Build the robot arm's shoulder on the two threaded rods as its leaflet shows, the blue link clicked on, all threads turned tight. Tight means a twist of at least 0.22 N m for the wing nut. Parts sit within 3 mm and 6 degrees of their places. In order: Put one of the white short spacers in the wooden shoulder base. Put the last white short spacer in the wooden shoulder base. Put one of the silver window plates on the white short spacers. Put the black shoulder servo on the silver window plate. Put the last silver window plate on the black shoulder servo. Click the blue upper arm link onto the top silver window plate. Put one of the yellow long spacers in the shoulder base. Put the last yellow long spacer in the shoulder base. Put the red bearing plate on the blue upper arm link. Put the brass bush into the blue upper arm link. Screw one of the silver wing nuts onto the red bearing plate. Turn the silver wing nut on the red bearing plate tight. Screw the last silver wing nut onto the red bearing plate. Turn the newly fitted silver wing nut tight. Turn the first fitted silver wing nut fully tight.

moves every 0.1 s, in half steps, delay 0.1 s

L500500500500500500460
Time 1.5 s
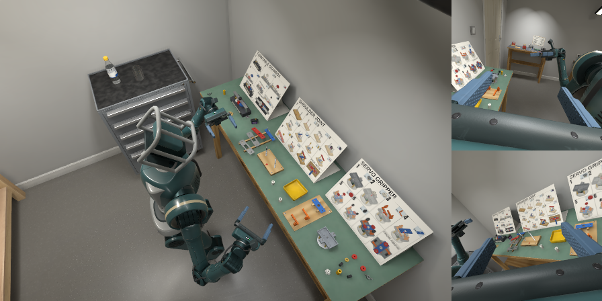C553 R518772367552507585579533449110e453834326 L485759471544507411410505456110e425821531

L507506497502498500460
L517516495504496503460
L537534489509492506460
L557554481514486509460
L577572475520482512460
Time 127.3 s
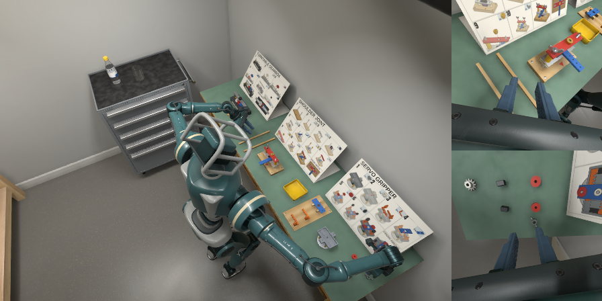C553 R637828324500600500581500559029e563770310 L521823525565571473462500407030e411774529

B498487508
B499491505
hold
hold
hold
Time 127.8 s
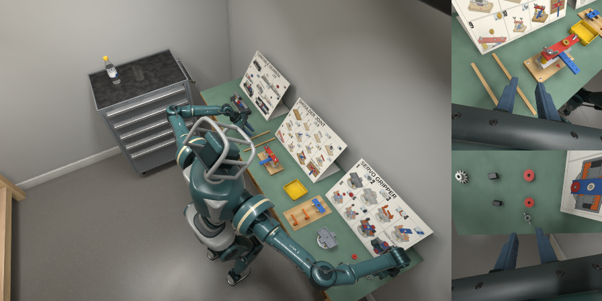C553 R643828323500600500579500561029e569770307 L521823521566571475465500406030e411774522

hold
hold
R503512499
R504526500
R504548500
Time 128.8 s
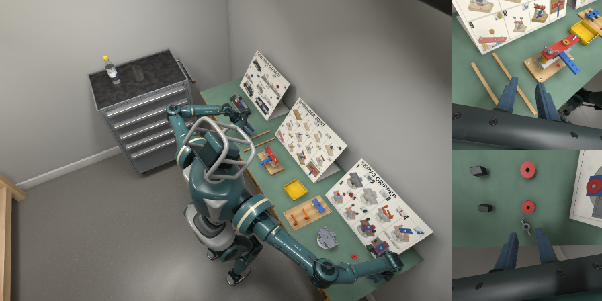C553 R643846324500600500579500561029e571773310 L521823521566571475465500406030e411774522

hold
hold
hold
hold
R499510497500502500500
R499520494
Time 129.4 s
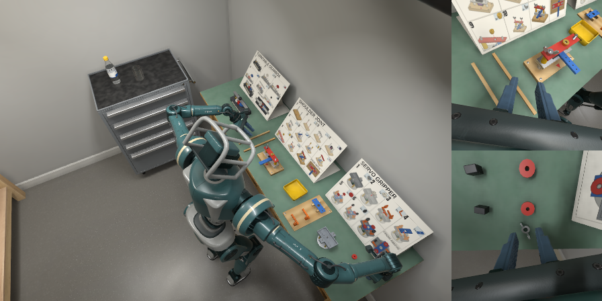C553 R644848323500600500579500561029e572774310 L521823521566571475465500406030e411774522

R498532496
R498538499498500499500
R500532500
R500518500
R501508498
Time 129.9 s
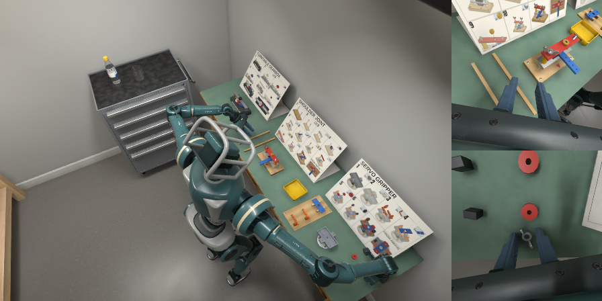C553 R643856323500600500580500560029e573775312 L521823521566571475465500406030e411774522

hold
hold
R500500500500500500470
hold
hold
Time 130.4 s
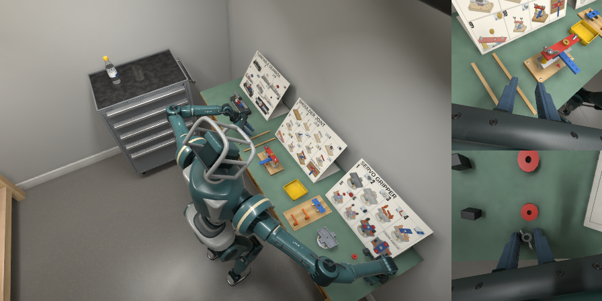C553 R643856323500600500580500560020e573776312 L521823521566571475465500406030e411774522

hold
hold
hold
hold
hold
R499488502
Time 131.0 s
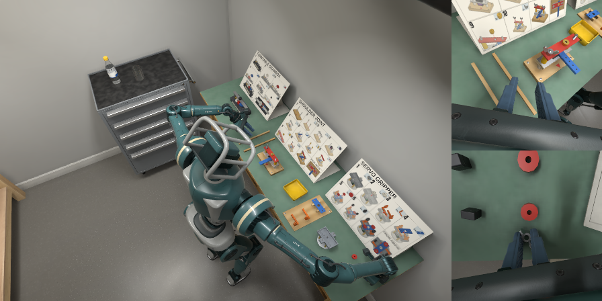C553 R643856323500600500580500560014e573776312 L521823521566571475465500406030e411774522

R499474502
R499456502
R497442508
R488432538
R475428570502502501500
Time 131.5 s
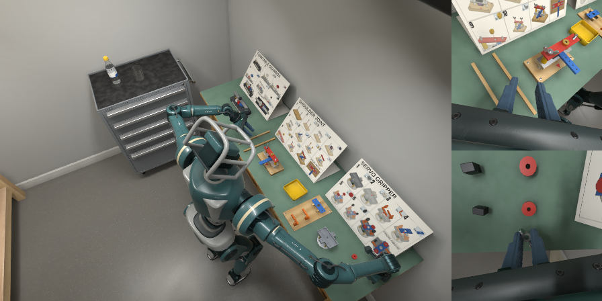C553 R643848324500600500580500560014e571773310 L521823521566571475465500406030e411774522

R465436594501504503500
R461448608499504502500
R460460614500504500500
R456468616502504501500
R453474617501504503500
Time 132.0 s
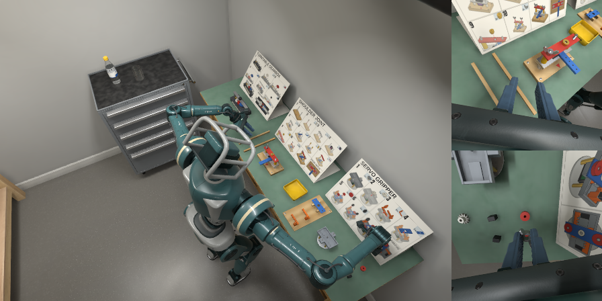C553 R634832348501600499582500558014e570771308 L521823521566571475465500406030e411774522

R453476617499504502500
R451478616500504500500e534508540
R449480616502504501500e535504546
R447484615502504501500e537506554
R443486613499504502500e539506562
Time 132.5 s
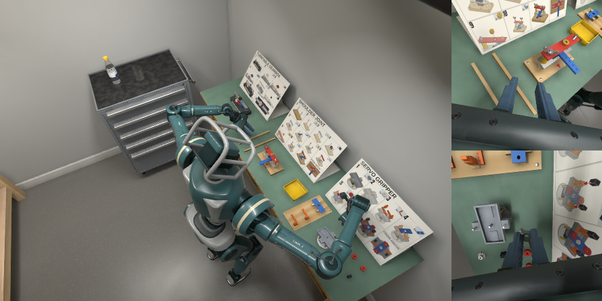C553 R621825380501600500584500555014e578773318 L521823521566571475465500406030e411774522

R441486614499504502500e538510568
R439488613500504500500e537510577
R434490610502504501500
R432490609502504501500
R431490608500504500500
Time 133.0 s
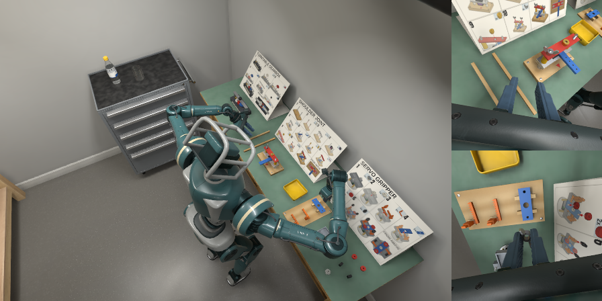C553 R605822410500600500586500551014e588775337 L521823521566571475465500406030e411775522

R429492606500506500500
R426494603
R425496602500504500500
R422496602500504500500
R420496601502504501500
